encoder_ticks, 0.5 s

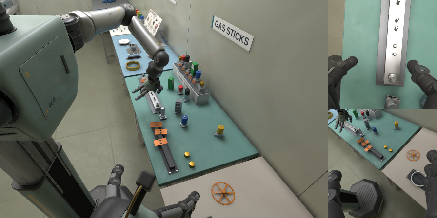R joints -15 80 43 125 -69 39 166, 422 -272 462, 25 77 -58, 91 -39 -13, 126, tips 0 -75 145, 23 74 147, 0 74 147, -23 74 147. L joints 89 67 -122 113 -84 -22 -20, 336 484 112, -16 39 -91, 94 35 -2, 78, tips 0 49 145, 23 -102 129, 0 -47 147, -23 -96 135. Torso joints 895. Base. Camera 450 -425 798, -3 75 -67, 100 4 0
1876,2954,2534,3475,1263,2489,3940,126,0,-75,145,23,74,147,0,74,147,-23,74,147,3060,2812,660,3334,1096,1798,1820,78,0,49,145,23,-102,129,0,-47,147,-23,-96,135,895,0,0,2048

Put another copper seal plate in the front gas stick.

1872,2951,2539,3477,1262,2489,3939,126,0,-75,145,23,74,147,0,74,147,-23,74,147,3171,2498,540,3383,1156,1962,2115,79,0,49,145,23,-102,129,0,-47,147,-23,-100,131,896,0,0,2048
